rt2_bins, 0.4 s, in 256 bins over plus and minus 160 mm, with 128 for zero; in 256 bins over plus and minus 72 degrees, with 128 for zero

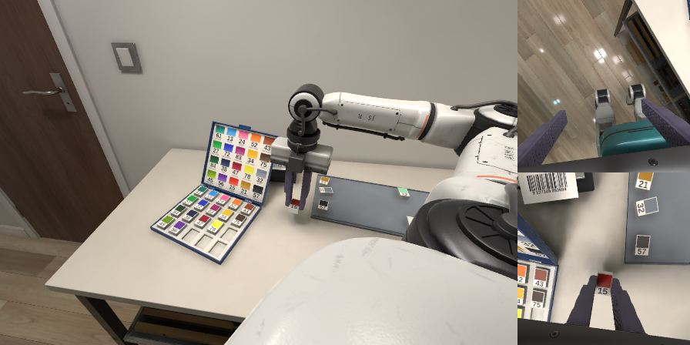R 300 -495 70, 0 0 -100, -98 -19 1, 25. L 288 100 318, 0 0 -100, 0 -100 0, 128. Base. Head -55 35. Camera 121 -72 477, 47 -67 -57, -82 -57 0

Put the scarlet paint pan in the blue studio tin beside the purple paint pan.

0 188 193 128 128 128 125 216 128 128 128 128 128 128 0 128 128 128 128 128
